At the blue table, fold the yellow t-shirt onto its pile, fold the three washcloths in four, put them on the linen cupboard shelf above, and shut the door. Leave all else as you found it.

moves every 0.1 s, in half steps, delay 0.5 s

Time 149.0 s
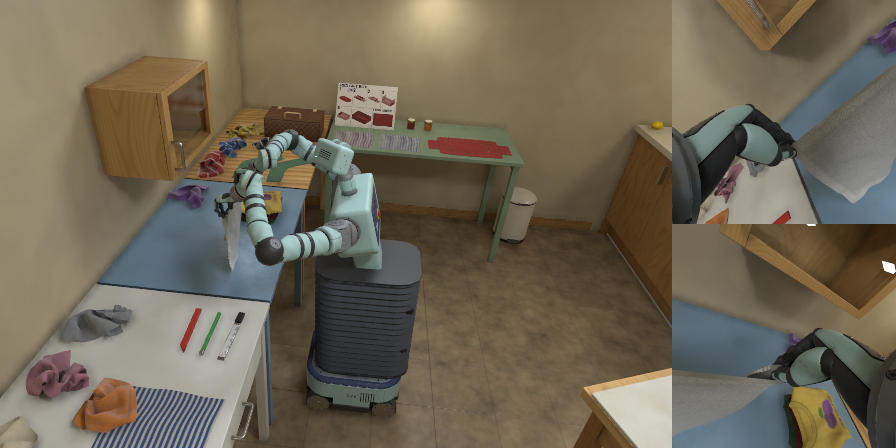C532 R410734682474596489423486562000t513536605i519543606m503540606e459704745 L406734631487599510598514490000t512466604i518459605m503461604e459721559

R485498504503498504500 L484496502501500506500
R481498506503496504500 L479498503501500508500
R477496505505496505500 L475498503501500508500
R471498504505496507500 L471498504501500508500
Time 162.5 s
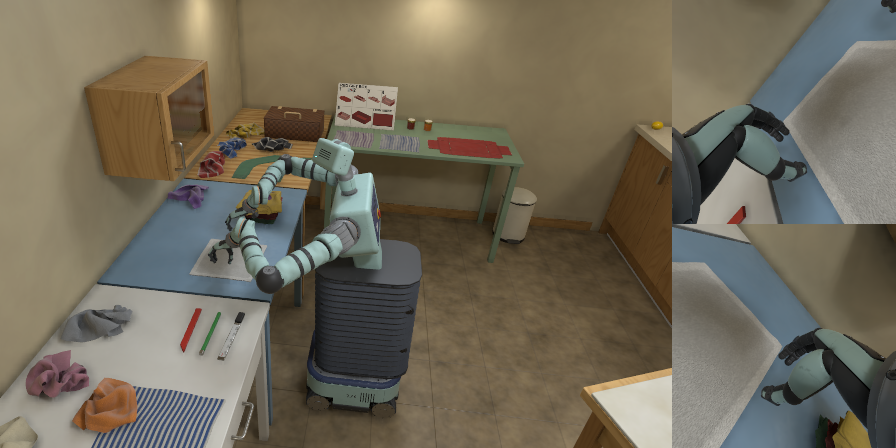C532 R404786685496600500401496510044t513511604i518567605m503568606e454738754 L400786629496600501599504486044t513489604i517433605m503433606e459748557

R504514499 L506514503
R509532495 L507532505
R511544491498502500500 L507544505500502500500
R511548491498504500500 L509548507500502498500
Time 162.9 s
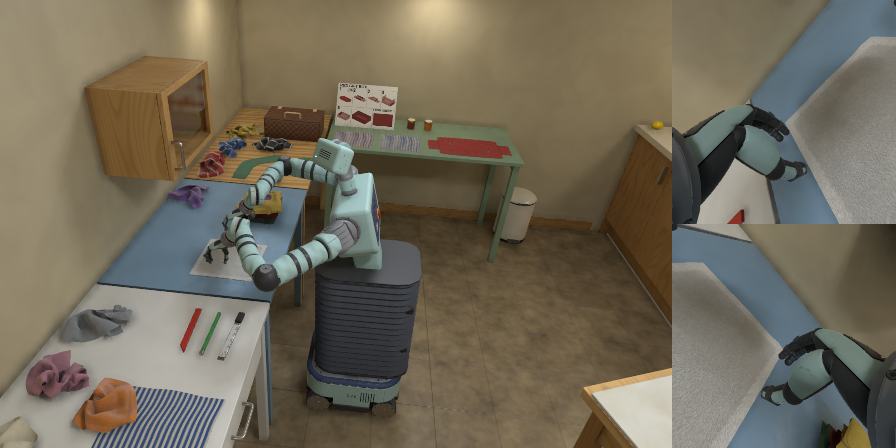C532 R403787684497600501401497510044t513511604i518567605m503568606e454739752 L397787629497600501599503490044t513489604i517433605m503433606e456749560

R511544491 L509544507500502498500
R509534493500502502500 L509536505500502500500
R506520497 L508518503e499508504
L504504503
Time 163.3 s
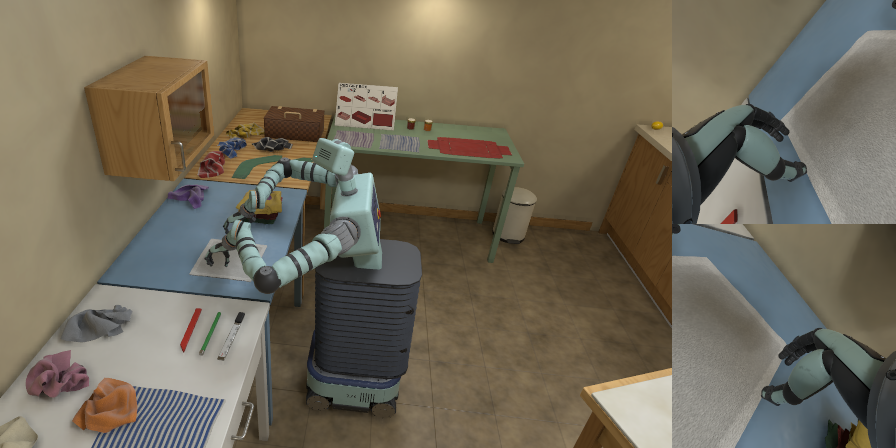C532 R403792683497600500401497510044t513511604i518567605m503568606e453741752 L397792630497600501599503489044t513489604i517433605m503433606e456752560

hold
hold
hold
hold
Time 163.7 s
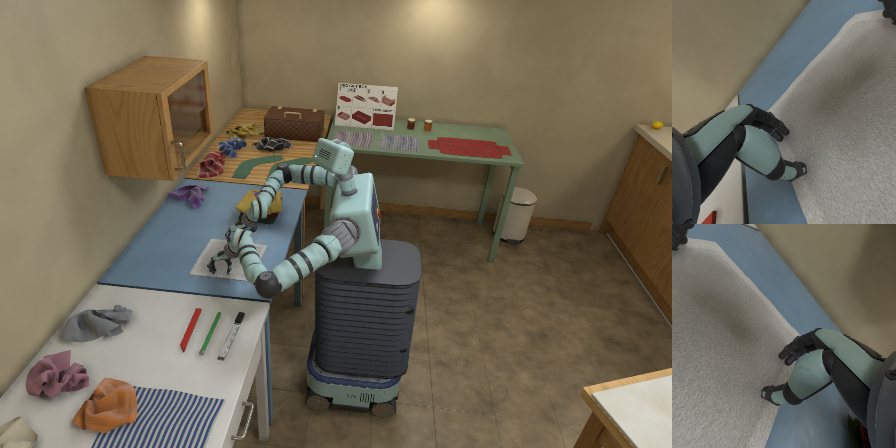C532 R405801681497600500401497512044t513511604i518567605m503568606e453748750 L399801631498600501599502488044t513489604i517433605m503433606e457757561

hold
R502500502 L502498502
L502500502
R502502500
R502502500 L502500500
R504502501
R502504500
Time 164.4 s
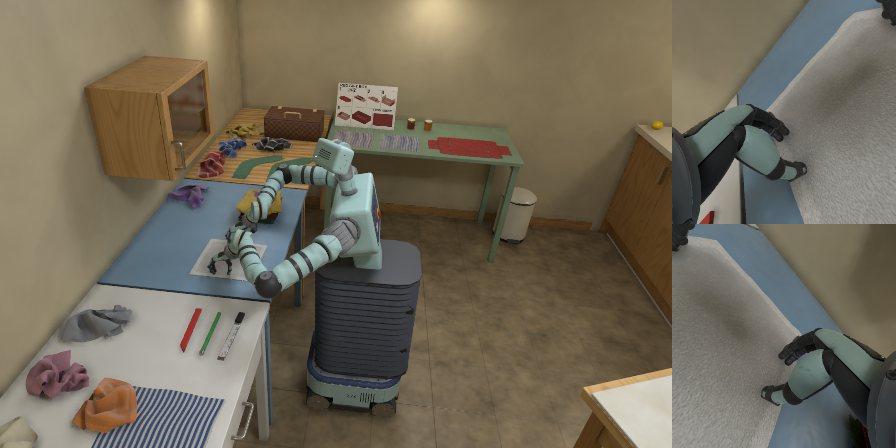C532 R405802681496600500401497512044t513511604i518567605m503568606e453748749 L399802631498600501599502488044t513489604i517433605m503433606e457757561

R502504500 L502500500m500500499
hold
Rt500501501 L502500502
hold
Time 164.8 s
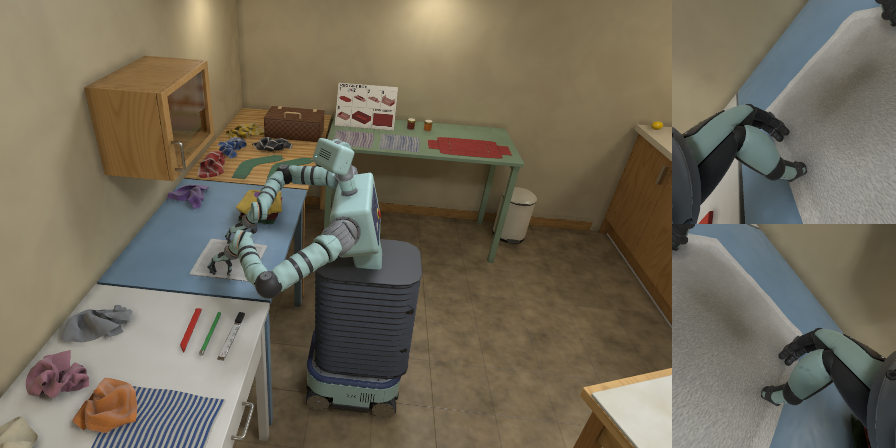C532 R405802681496600500401496512044t513511604i518567605m503568605e453749749 L399802631498600501599502488044t513489604i517433605m503433606e457757561

Rm501500500
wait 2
Rt500504500i500495500m500495500 Lt500495500i500505500m500504500
L502500500
R502502502t500505500i500495500m499495500 Li500505500m500504500
Ri500495500m500495500 Lt500496500i500504500m500504500
Rt500505500i500495500m500495500 Lt500496500i500504500m500504501
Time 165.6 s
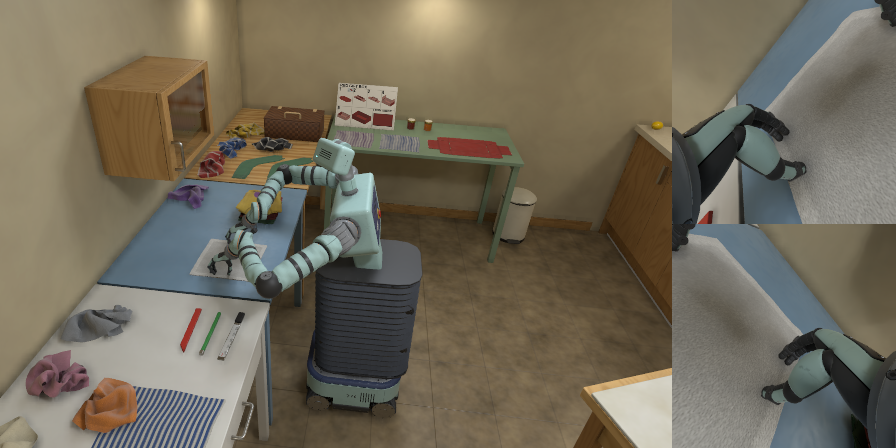C532 R405802681497600500401497512044t512511605i517568605m504568605e453749749 L399802631498600501599502488043t512489604i517433605m503432605e457757561

Rt500505500i500495500m500495500 Li500504500m500504501
Rt500506500i500495500m500495500 Lt500496500i500504500m500504500
Rt500507499i500495500m500495500 Lt500495500i500504500m500505500
Ri500495500m500495500 Li500504500m500505500
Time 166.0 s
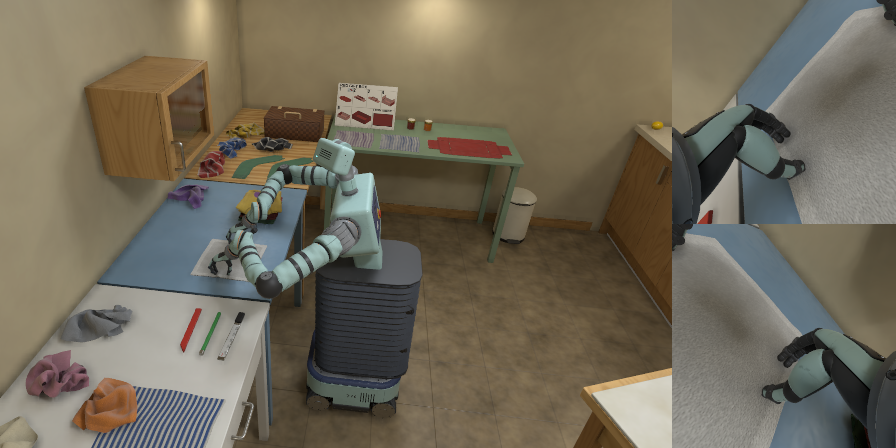C532 R405802681497600500401497512037t512513605i517562605m503563605e453749749 L399802631498600501599502488036t512486604i517437605m503437605e457757561

Rt501507500i500495500m500495500 Lt501495500i500505500m500505500
R502500500i500495500m500495500 Lt501495500i500505500m500505500
Rt500505500i500495500m500495500 Lt501495500i500505500m500505500
R502502500t500506500i500495500m500495500 Lt500495500i500505500m500505500
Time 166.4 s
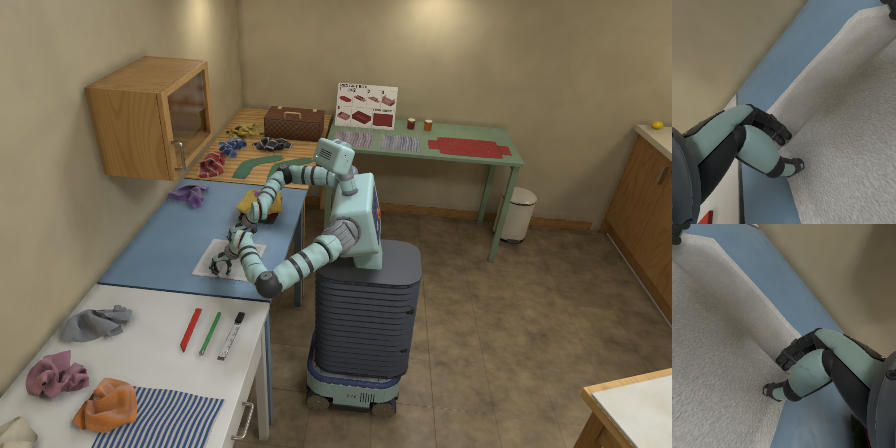C532 R405802681497600500401497512029t512515605i517557605m504557605e453749749 L399802631498600501599502488029t512483604i517442605m503441605e457757561

R502504500t500507500i500494500m500494500 Lt500494500i500505500m500505500
Rt500507500i500494500m500494500 Lt500494500i500505500m500505500
Rt500508499i500493499m500494499 Lt500494500i500506500m500505500
R502504502t501503499i500493498m500493499 Lt500493500i500507500m500505500
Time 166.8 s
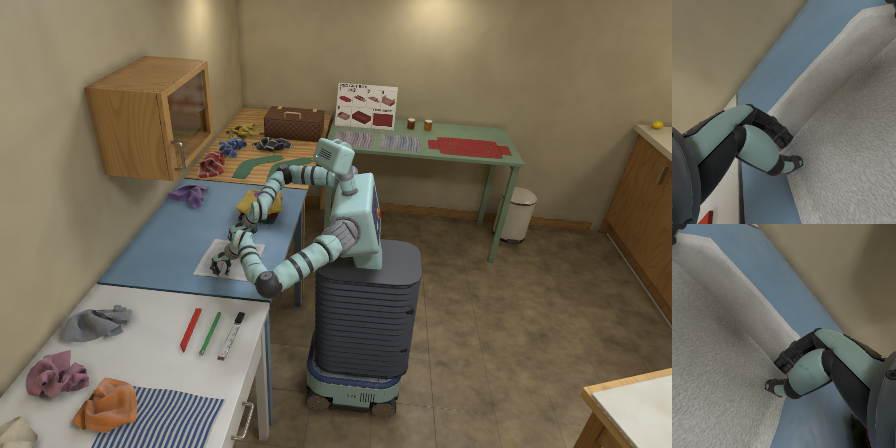C532 R405802681497600500401497512017t512521605i517551605m504551606e453749749 L399802631498600501599502488019t512480605i517447605m503447605e457757561

Ri500493498m500493499 Lt500492500i500508499m500506500
Rt500505499i500497499m500497499 L500500500t500497499i500508498m500506499
Rt502520494i499489495m500495496 Li500508498m500507499
Rt504533486i497481490m501490493 Lt502478493i499512495m501507496
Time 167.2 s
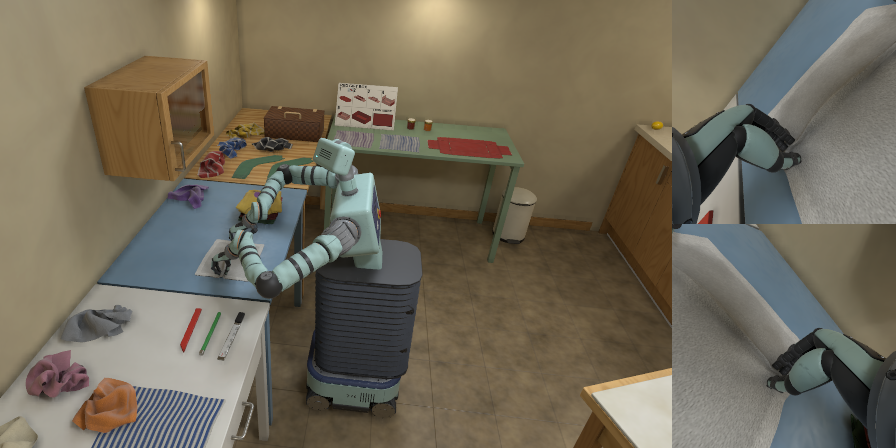C532 R405802681496600500401496512008t512525605i518546606m504546606e453749749 L399802631498600501599502488010t512475605i517452606m503453605e457757561

Rt506541477i496476485m501486491 Lt504464485i497520490m501510494
Rt505540478 Lt506455476i496525485m501513491
Ri496475485
hold
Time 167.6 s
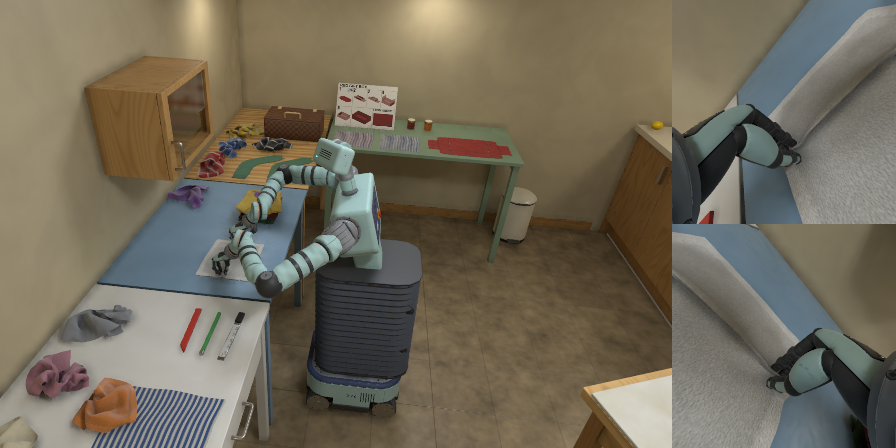C532 R405802681496600500401496512005t512524605i518542605m503543606e453749749 L399802631498600501599502488006t512475606i518457606m503457606e457757561

R502506500 Li496527484
hold
Lm501515491
hold
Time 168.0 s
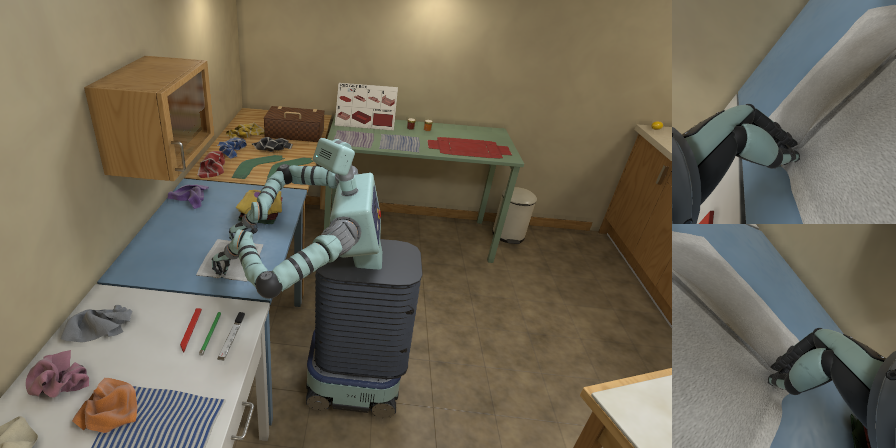C532 R405802681496600500401496512001t513528605i518542606m504542605e453749749 L399802631498600501599502488001t512471605i518458606m503458606e457757561

hold
hold
R502504500
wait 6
R502506502
hold
hold
R502502500 L500498500
R502496500 L500492500
R502486500500498500500 L502482500
R502474502 L502472500498498502500
R504460503502498500500 L504460501
R504452503502498500500i496473484 L504452501499498504500
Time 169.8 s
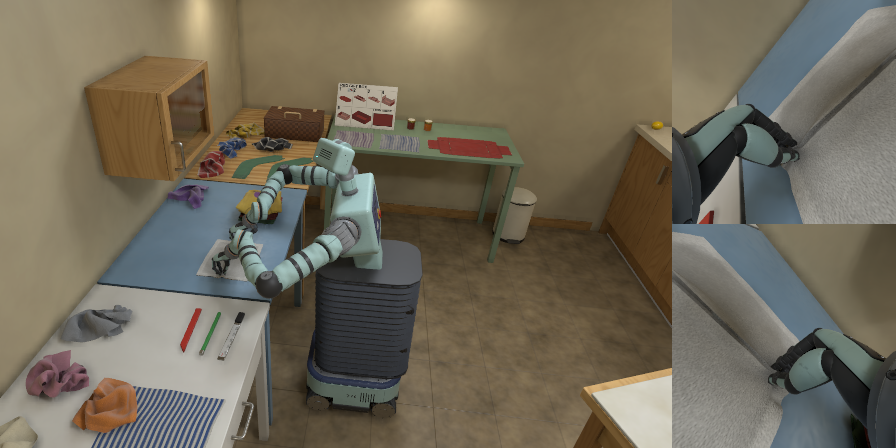C532 R405802681496600500401496512001t513529605i518543606m504543605e453749749 L399802631498600501599502488001t512471605i518457606m503458606e457757561

R500448500501498504500 L500446502501498506500
R498444502501498506500 L498446502
R496446503499500506500t505538478 L494446501499500506500
R492448503499500506500 L492448501499500506500
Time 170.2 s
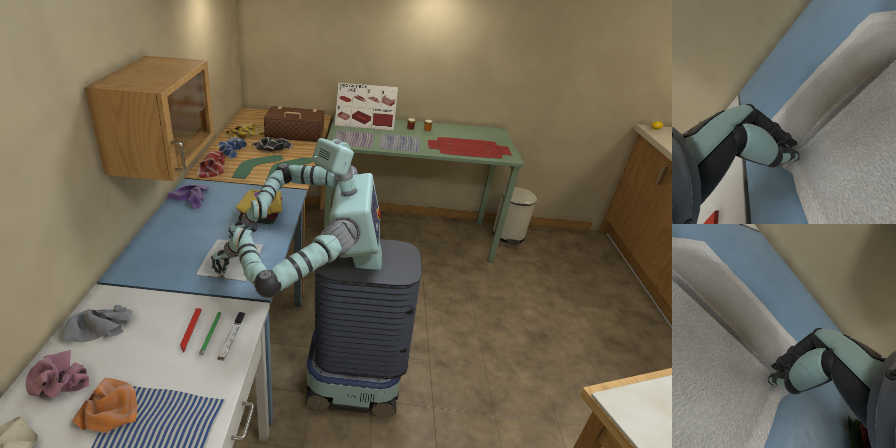C532 R405800681496600500401496512001t513529605i518543606m504543606e453747750 L398799631497600500599503488001t512471605i518457606m503458606e456755561

R490454503501500506500 L490452503501500506500
R485458504501500506500 L486458502501500508500
R479462505501500508500 L477462503501500508500
R469466504501500508500 L469466506501500508500
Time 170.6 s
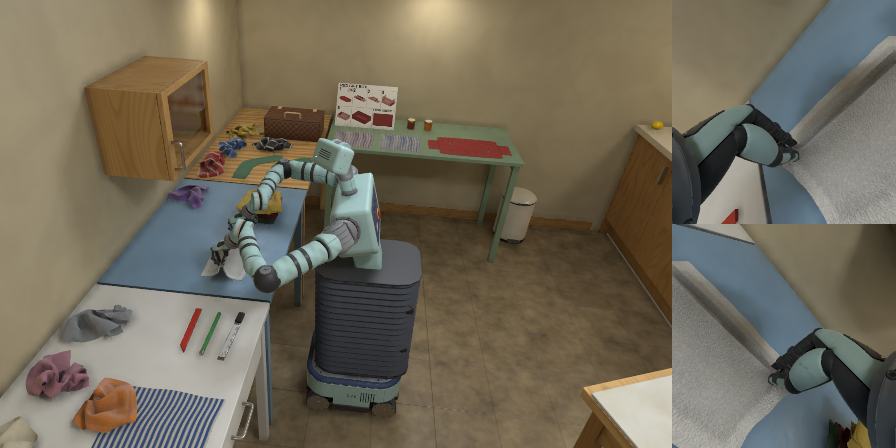C532 R404789681494600501401494510001t513529605i518543606m504543606e453741750 L398788631494600500599506490001t512471605i518457606m503458606e456750560

R461470505501500508500 L461468507501500510500
R457474506501500510500 L455472506501500510500
R455480506501500510500 L455480506501500510500
R455488506501500510500 L457488504501500510500
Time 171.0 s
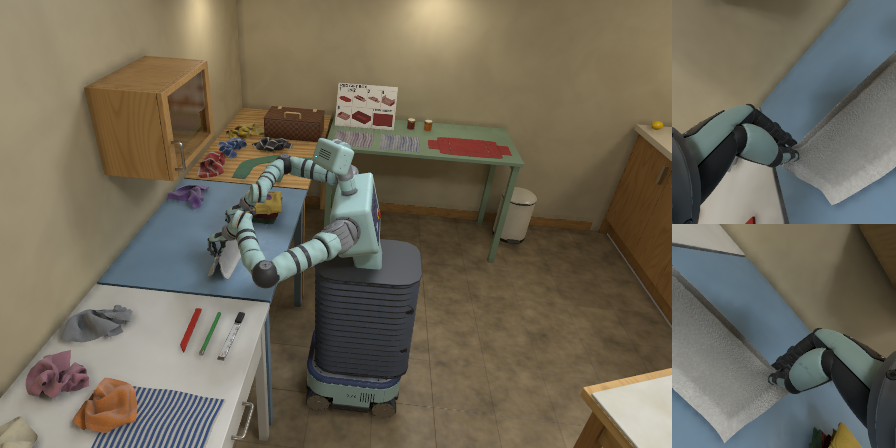C532 R401779682490599501401489510001t513529604i518543606m504543606e453736750 L395778631489599501599511490001t512471605i518457606m503457606e455746561

R455494506501500508500 L457494504501500508500
R457496506501500508500 L455496504501500508500
R457498506499500508500 L457498506501500508500
R459498507499500508500 L459498507501500506500
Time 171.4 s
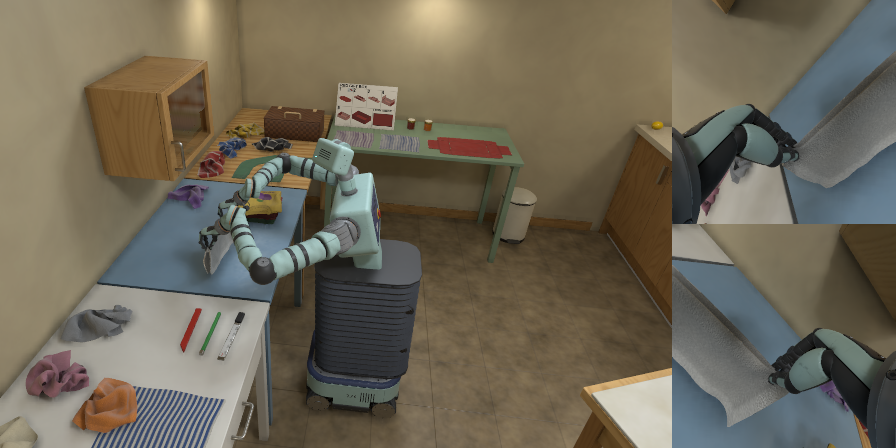C532 R393772683483599502402483510001t513529604i518543606m504543606e453734749 L386772632483599501598517490001t512471605i518457606m503457606e452745564

R465500505 L465498505499500506500
R473498506501500504500 L473496505499500506500
R483498504 L481496504
R492498503499500504500 L490496503
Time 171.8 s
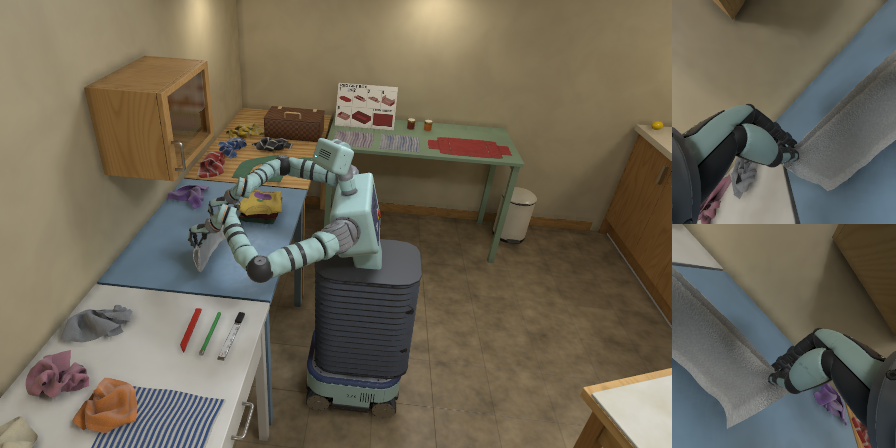C532 R382771684478597503403478510001t513529604i518543606m504543606e452736746 L375770633478597502597522490001t512470605i518457606m503457607e449747569

L498496500500500502500
R502496502 L502496500
hold
hold
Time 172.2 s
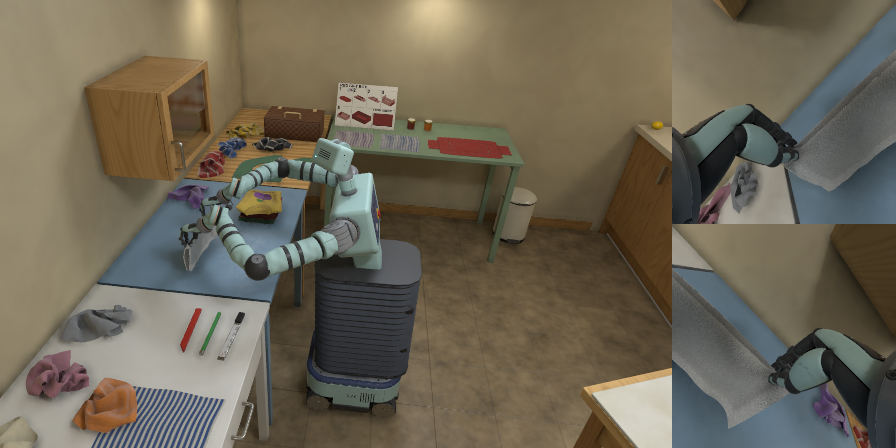C532 R373771685474597503404474510001t513530604i518543606m504543606e451737743 L367771634474597502596526490001t512470605i518457606m503457607e447748573

hold
hold
hold
hold
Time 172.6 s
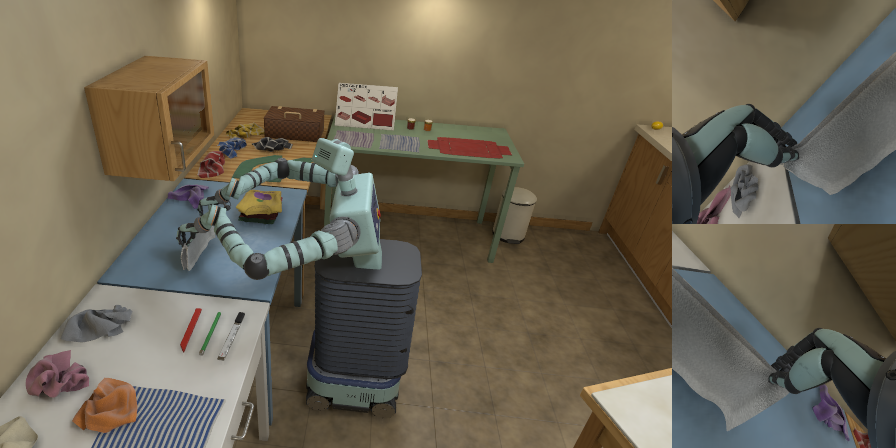C532 R371771685473596503404473510001t513530604i518543606m504543606e451738742 L365770635473596502596527490001t512470605i518457606m503457607e446748574

hold
hold
hold
hold
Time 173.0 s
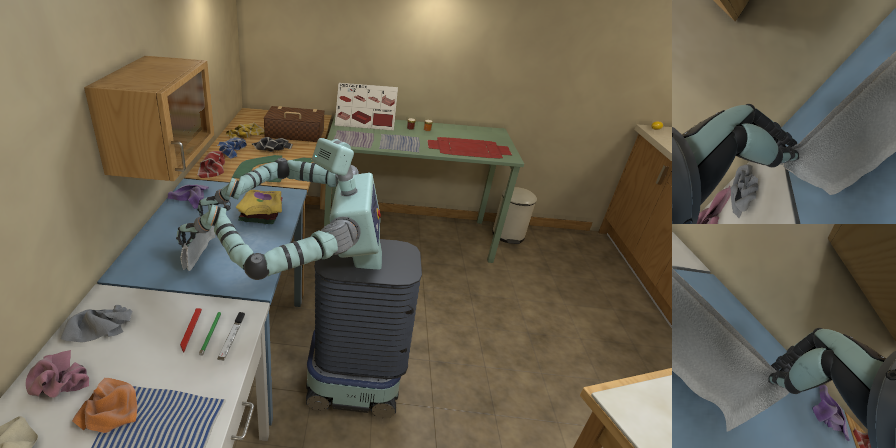C532 R371771685473596503404473510001t513530604i518543606m504543606e451738742 L365770635473596502596527490001t512470605i518457606m503457607e446748574

hold
hold
hold
R502500502 L502500500502500502500
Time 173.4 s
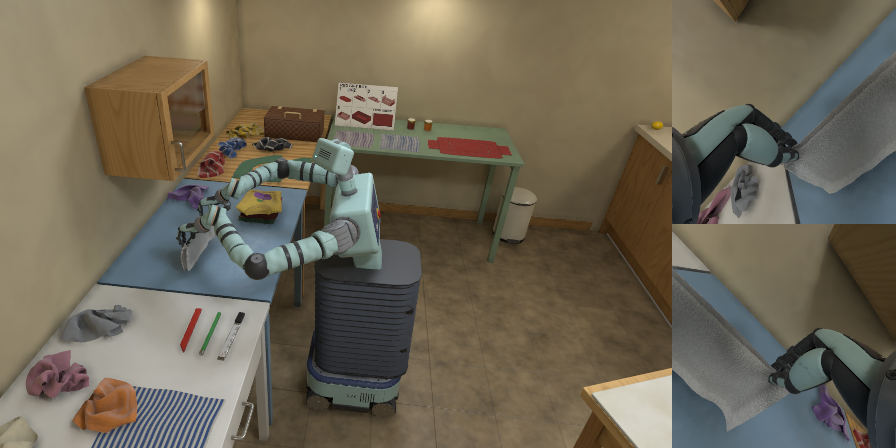C532 R371771685473596503404473510001t513530604i518543606m504543606e451738742 L365770635473596502596527490001t512470605i518457606m503457607e446748574

R501504504500498502500 L502502500
R501508504499498504500 L502508500501500504500
R504510503501500506500e500506502 L502512500501500506500
R508512501501500506500e501506504 L506512501501500506500
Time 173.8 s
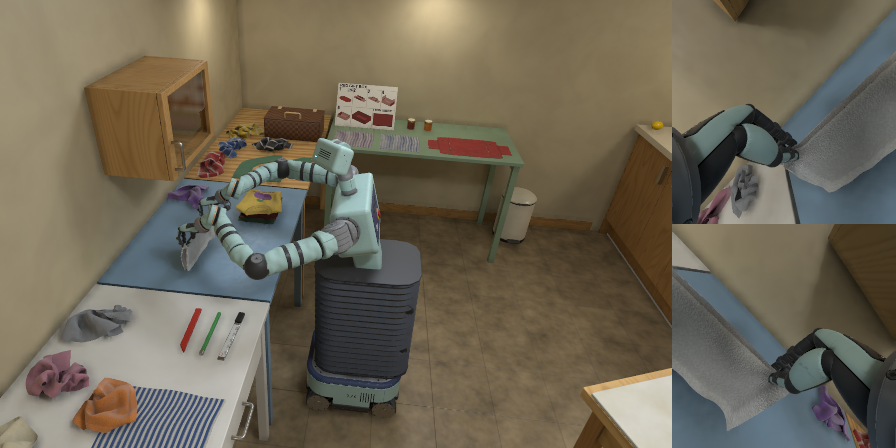C532 R371771685473596503404473510001t513530604i518543606m504543606e451738742 L365770635473596502596527490001t512470605i518457606m503457607e446748574

R514512500499500506500 L514512500501500506500
R526510499499500506500 L527512497499500506500
R538512499501500504500 L537512497499500506500
R538512499501500504500 L537510497
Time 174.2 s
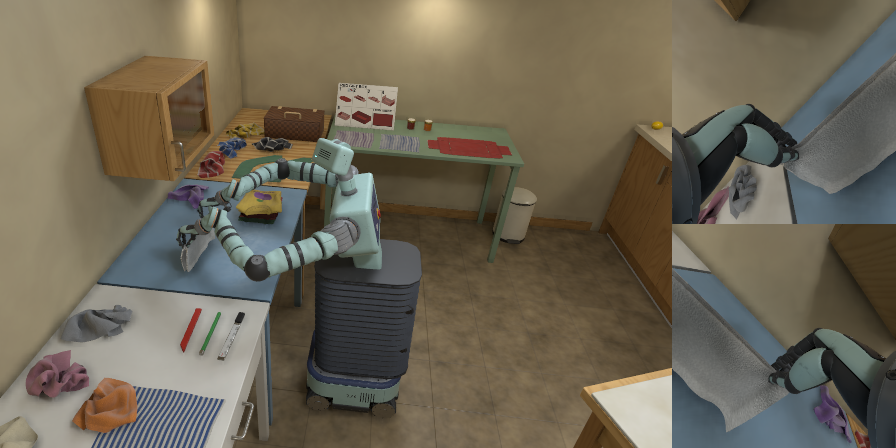C532 R371773685471596503405471509001t513530604i518543606m504543606e451739743 L365772635471596503595529490001t512470605i518457606m503457607e447750573

R534514499499500504500 L535514497501500504500
R533516498499500504500 L533516498501500504500e512510483
R530516500501500504500 L531518498499500504500e512508487
R530518500501500504500 L531518498499500504500
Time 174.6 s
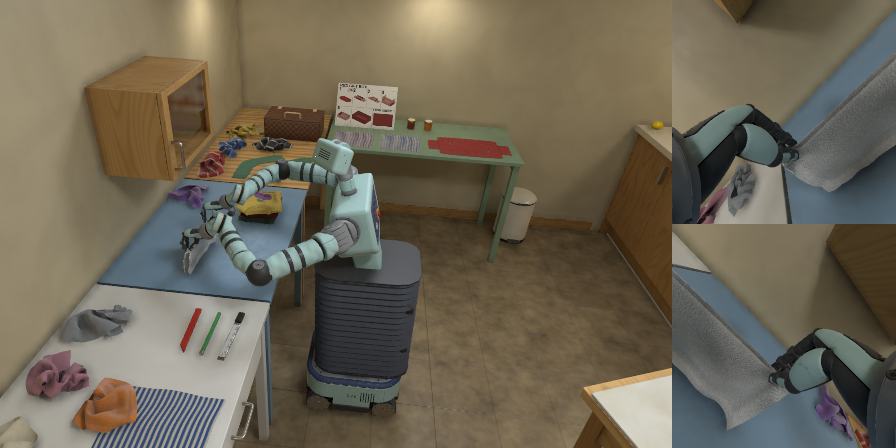C532 R375776685467594503406467509001t513530604i518543606m504543606e451740745 L368776634467594504594533490001t512470605i518457606m503457607e449753571

R531518498499500504500 L531516498499500506500
R531520498499500506500 L529520498499500506500
R528520500501500506500 L527520497501500504500
R526520499501500504500 L527520497501500504500
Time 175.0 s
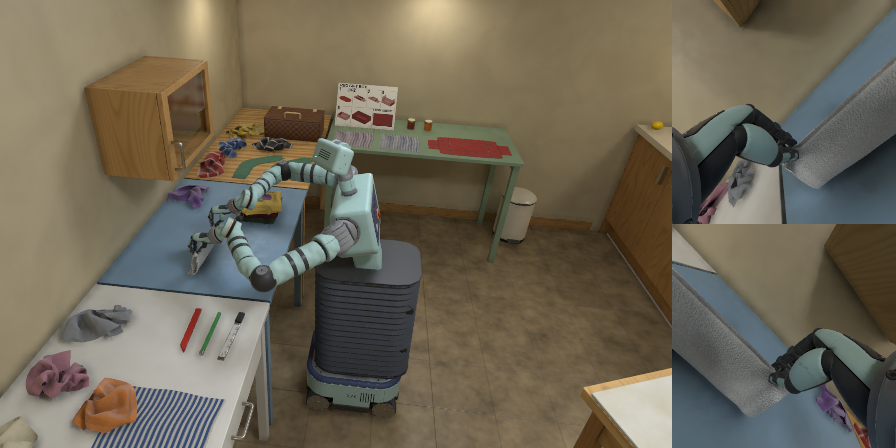C532 R382780684464593504407464509001t513530604i518543606m504543606e452743748 L375780633464593504593537490001t512470605i518457606m503457607e452755566

R528520500e502512502 L529520498499500504500
R528520500499500504500e502512502 L529520498499500504500
R526520499 L527520497499500504500
R526520499501500504500 L527520497499500504500
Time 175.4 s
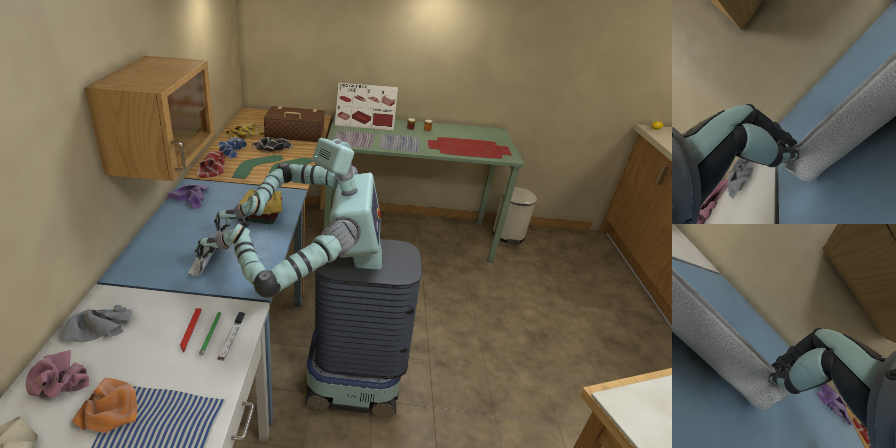C532 R388785683460592504409460509001t513530604i518543606m504544606e453747750 L381784633460592504591540490001t512470605i518457606m503457607e455758563

R528522500501500504500 L526522499499500504500
R528520500499500504500 L527522497501498504500
R526520499499500504500 L529520498501500504500e513512494
R526518499 L526518499499500504500
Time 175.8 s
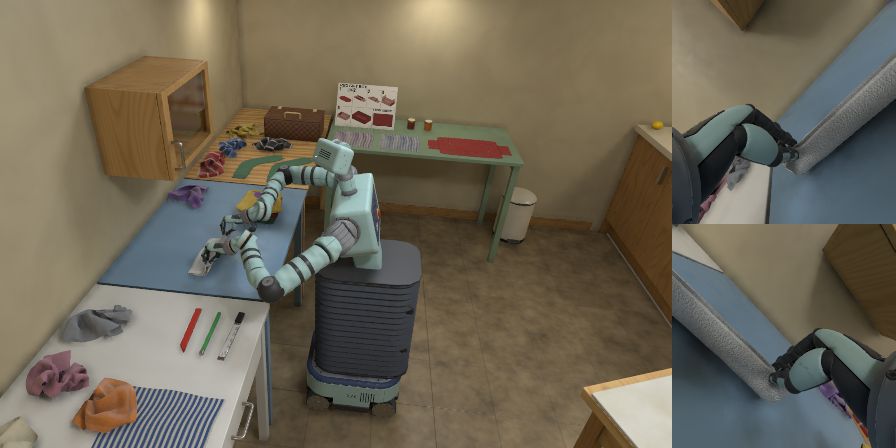C532 R393790683457590504410457509001t513530604i519544606m504544606e454750751 L387790632457590505590543490001t512470605i518456606m503457607e459762560

R524516499502500502500 L524516499
R520512499 L520510499500500502500
R518510500 L516508498
R512504502500500502500 L510504499
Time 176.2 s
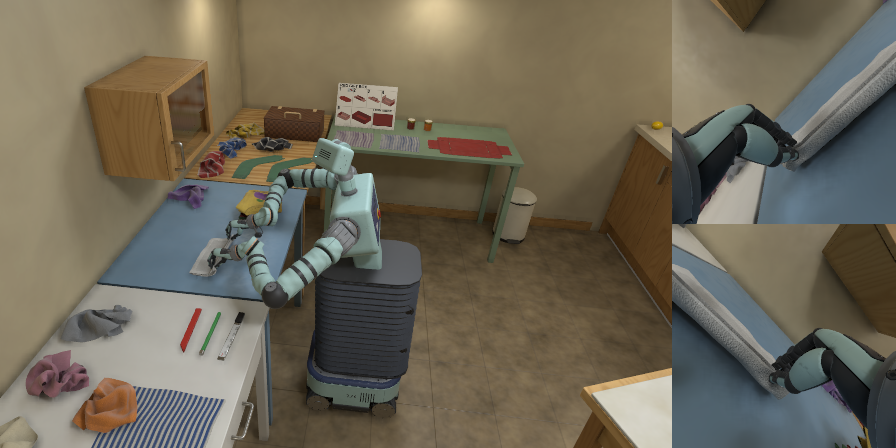C532 R399795682455589504411455509001t513530604i519544606m504544606e455755751 L392795632455589505589545491001t512470605i518456606m503457607e462766558

R508502501 L508502499
hold
hold
hold
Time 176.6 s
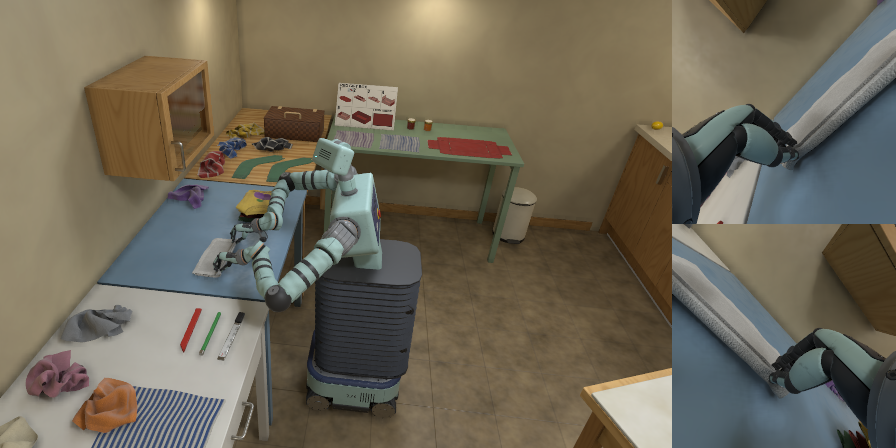C532 R403799682454589505412454509001t513530604i519544606m504544606e456760751 L397799631453588505588547491001t512470605i518456606m503457607e465768557

R504494503t504533482i496476487m500487492 L502494500t505464480i496524487m502513492
R504494503500500498500t501515493i498493496m499501497e496490499 L504494501t503483493i499507496m501498497
R504492501t500492500i499515501m499512499 L504492501498500498500t501509499i499486500m501487499
R506490501498500498500t499482500i499517499m499516499 L504490501t500518500i500479500m501483499
R506490501498500498500t500479501i500521498m500520500 L506490501500500498500t500521499i498479498m501483498
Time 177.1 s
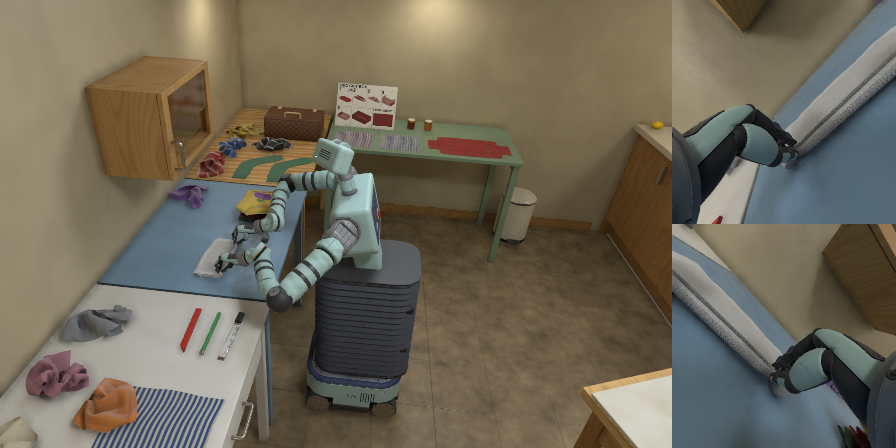C532 R405800682453588505412453509001t513530604i519544606m504544606e457761751 L398800631453588505588547491001t512470605i518456606m503457607e466769556

R506490501500500498500t499487501i500512499m500513500 L506490501500500498500t500513500i499488499m500488500
R506492501500500498500t500496500i500505500m500506500 L506492501498500498500t500504500i500496499m500494500
R506494501 L506492501
Rm500499500 L504494503i500501500
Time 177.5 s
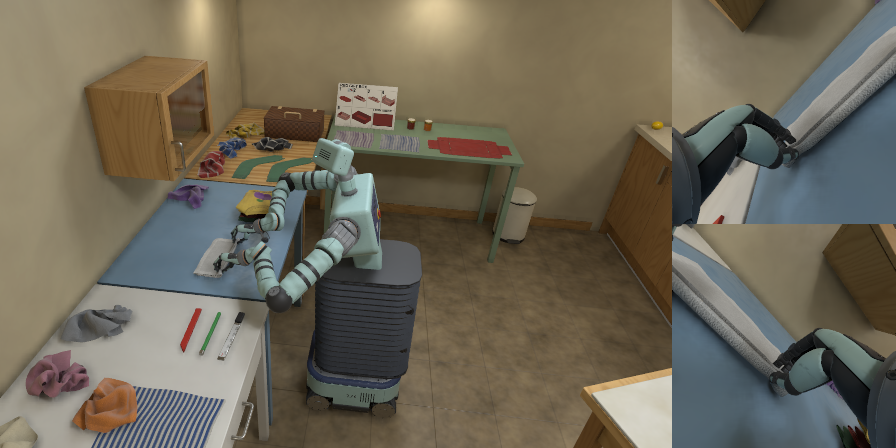C532 R405799682454589505412454509010t513528603i518551606m503551605e456760751 L399799631454589505588546491010t513472604i518449606m503448606e466769556

R502496500
hold
hold
R506490501499500496500t500497500i500503500m500503500 L506490501501502496500t500503500i500497500m500498500
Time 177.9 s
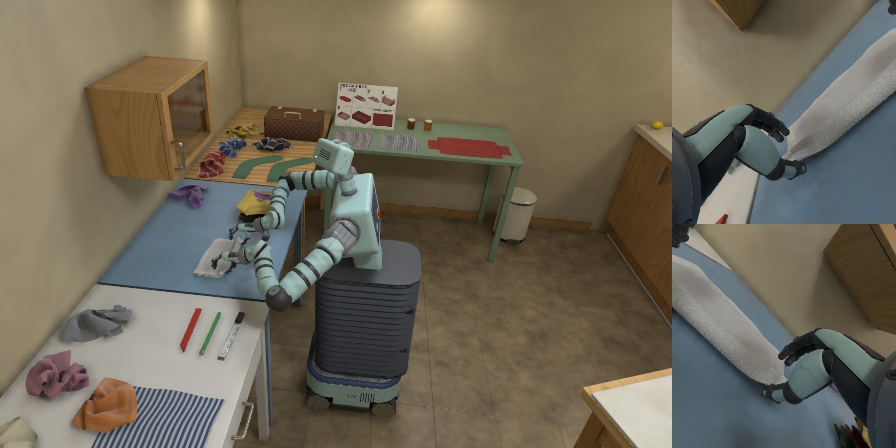C532 R406798682456590505411456509041t513512604i518566605m503566605e456759752 L399798631456590504589544491041t513488604i518434605m504434605e466768556

R510482501499498492500t500493500i500507500m500508500 L508482501499502492500t500507500i500493500m500493500
R512472500498496486500 L512472500498504486500i500493500
R514466500499494480500 L514464500498508482500
R510462501501490480500 L510462499496512481500
R506462501500484484500 L504464501496516483500
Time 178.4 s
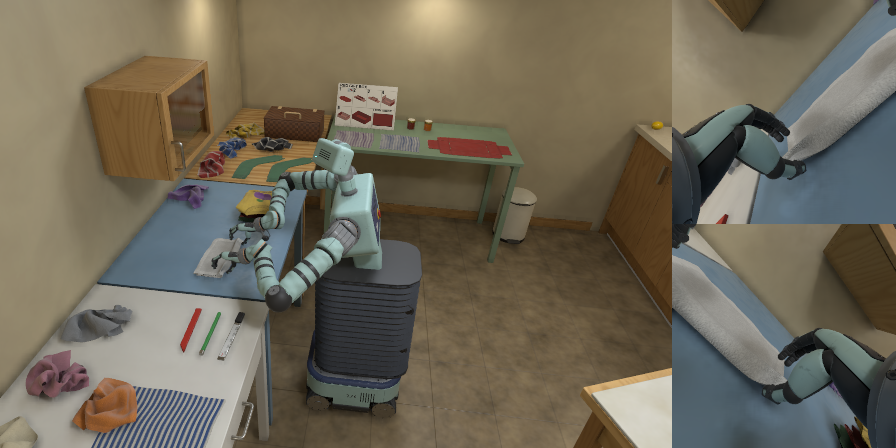C532 R406798682456590504411456509040t513513604i518566605m503566605e456759752 L400798631456590504589544490040t513487605i518434605m504434605e465768556

R502466500500480486500 L498466502496520485500e495454491
R500468502502478488500 L496466501496522487500
R498468502502478488500 L492468501496522487500
R496470503502478488500 L488470502495524489500
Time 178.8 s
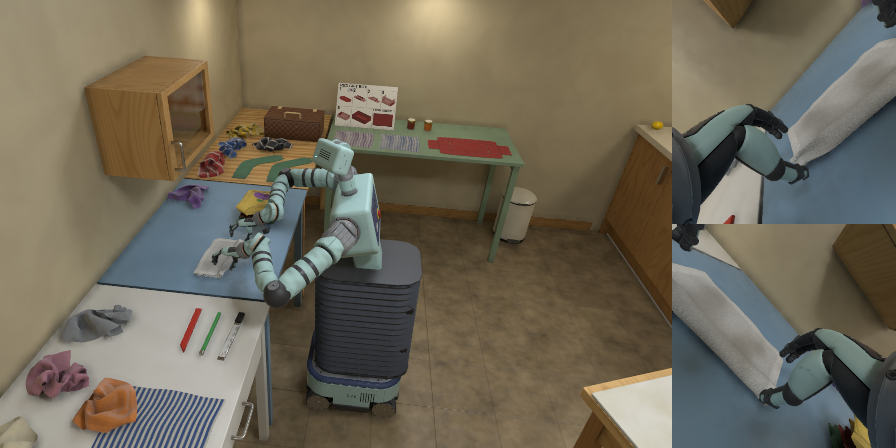C532 R409792681467595502406467506054t513506604i518572606m503573605e456755753 L402792631467594505593534486054t512494605i518427605m504427605e464762555

R492474503502476488500e506476515 L483472504497524490500
R490476503500476488500 L479474503497522490500
R488478502499478490500 L473478503495522489500
R486482502501480490500 L473482505495520489500
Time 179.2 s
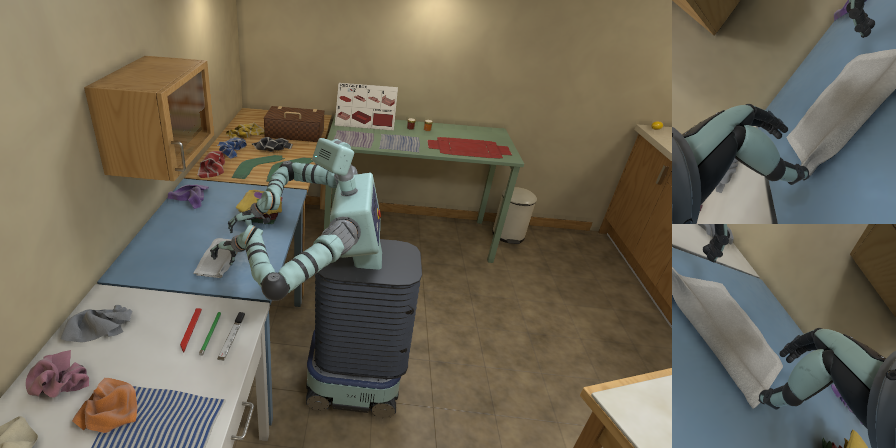C532 R409786681477597499403477491054t513506604i518573605m503573605e456748757 L402785631478597506593523470054t513494605i518427605m504427605e463752553

R488486502501486492500 L479486503497514494500
R494492503501492496500 L486492502498510498500
hold
R502496500500498500500
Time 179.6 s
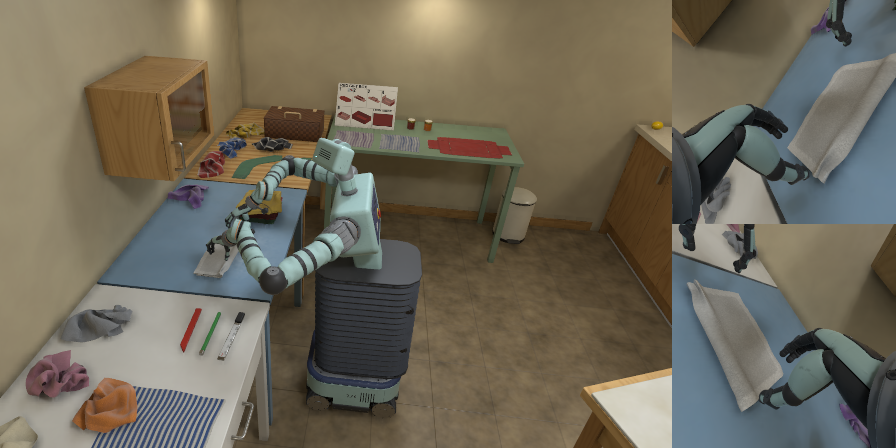C532 R407781682487599497405487473054t513506604i518573605m503573605e458743761 L397780631488599506588514454054t513494605i518427605m504427605e462746553

hold
hold
R502498500500498500500m500499500 L499496504500502500500
R502498498500496500500 L497496506500506500500
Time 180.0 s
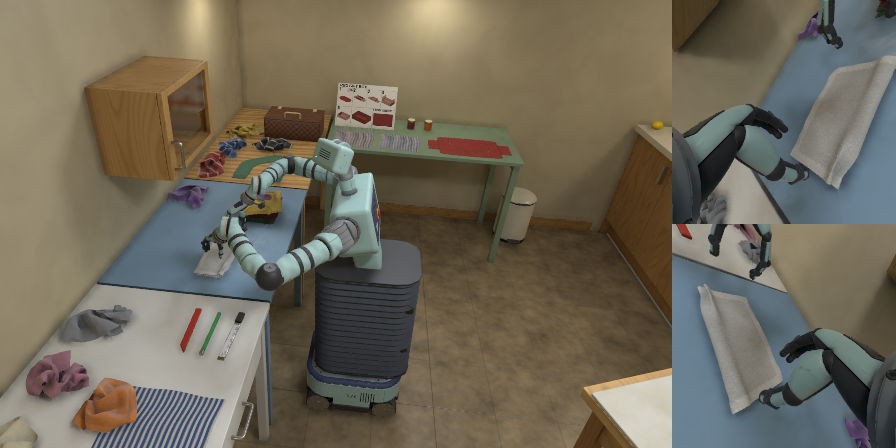C532 R404779682492600497407492464054t513506604i518573605m503573605e458741761 L393778632493600505583509445054t513494605i518427605m504427605e458745556

R501496494500490500500 L495496509500510500500
R502496488500486500500 L492496513498514500500
R502498484500482500500 L487498519498520500500
R500500482500476500500 L485500522498526500500
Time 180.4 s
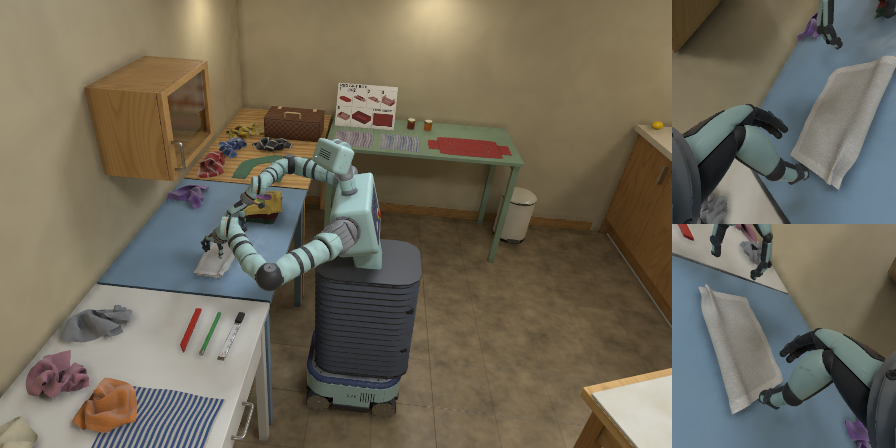C532 R404779682492600497407492463054t513506604i518573605m503573605e458741761 L393778632493600505583509445054t513494605i518427605m504427605e458745556

R500502482500474500500 L485500522498528500500
R500502482502474498500 L487502524498528500500
R501502480502472498500 L486502526498528500500
R499502478500472500500 L487504524498530500500
